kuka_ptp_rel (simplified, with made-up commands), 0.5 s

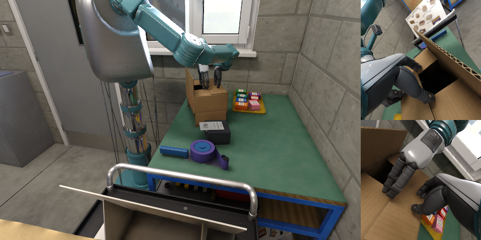R joints 41 41 -53 77 89 -57 -55, 467 -208 1029, -2 5 -100, 34 94 4, 30, tips 16 25 125, 21 69 126, 4 69 125. L joints 59 -12 -83 44 91 -54 -61, 400 -158 1025, 0 -1 -100, 24 97 0, 84, tips 15 0 125, 21 -98 127, 4 -101 125. Torso joints 543. Base. Camera -119 -1125 1409, 31 81 -49, 93 -38 -3

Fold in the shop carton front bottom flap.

R: PTP_REL {A1 -0.02, A2 0.11, A3 0.01, A4 0.16, A5 0.00, A6 0.01, A7 0.08}
R: GRIP(33.1)
R: SET_thumb({thumb_x -1.7, thumb_y -0.7, thumb_z 0.3})
L: PTP_REL {A1 7.82, A2 18.28, A3 -4.88, A4 42.42, A5 -16.70, A6 4.42, A7 29.68}
L: GRIP(62.9)
L: SET_thumb({thumb_x 0.0, thumb_y -11.8, thumb_z 0.0})
L: SET_index({index_x -0.2, index_y 10.2, index_z 0.6})
L: SET_middle({middle_x 0.1, middle_y 6.9, middle_z 0.0})
